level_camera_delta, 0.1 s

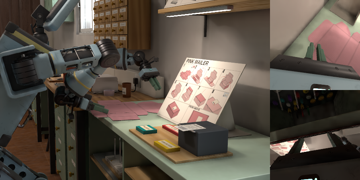R -149 346 1658, 89 36 28, -30 0 95, 80. L 125 278 1911, 47 73 -49, -72 0 -70, 12. Base. Camera 362, 0 15 99, 100 0 0

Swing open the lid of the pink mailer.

R500512499498500505499 L510528504501498501488 B500500500
